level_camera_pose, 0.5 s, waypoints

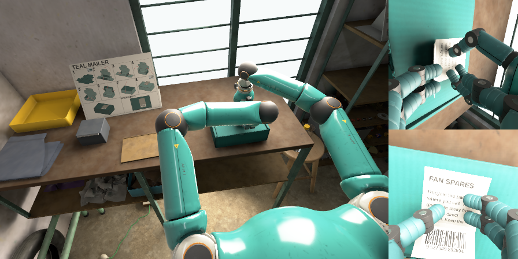R 169 650 695, -1 100 3, 94 0 34, 21, tips 0 -19 143, 12 19 145, -12 20 145. L 175 605 643, -8 71 70, -9 -71 70, 24, tips 0 19 145, 12 -21 146, -12 -23 147. Base. Camera 1562, -5 72 69, 100 7 0
R542663424499600503594500534021t500500500i500500500m500500500 L544651411492571570491429570024t500500500i500500500m500500500 B500500500

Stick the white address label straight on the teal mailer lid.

R542666424499600503594500534029t500496502i500502502m500502502 L544649410491571570491429570019i500504500m500505499
